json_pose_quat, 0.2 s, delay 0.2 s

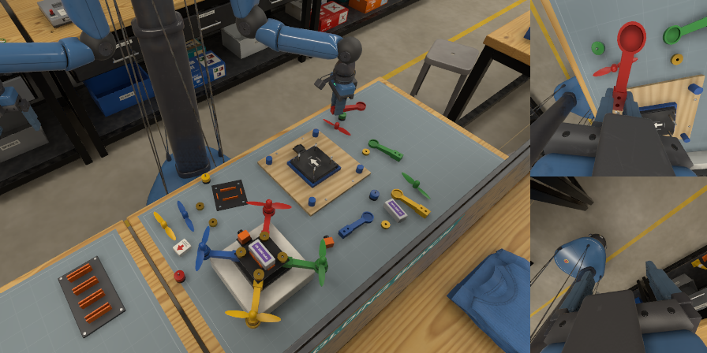R 190 -480 1007, 0 0 -100, -17 -98 0, 94. L 363 488 914, -1 1 -100, 99 -11 -1, 21. Base. Camera 1148 -80 1720, -58 22 -78, 36 93 0
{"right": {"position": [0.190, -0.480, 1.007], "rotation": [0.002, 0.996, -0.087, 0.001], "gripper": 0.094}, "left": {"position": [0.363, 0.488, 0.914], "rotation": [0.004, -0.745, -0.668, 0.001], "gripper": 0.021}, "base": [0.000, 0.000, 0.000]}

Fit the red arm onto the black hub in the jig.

{"left": {"position": [0.401, 0.433, 0.912], "rotation": [-0.001, -0.529, -0.848, -0.001], "gripper": 0.000}}
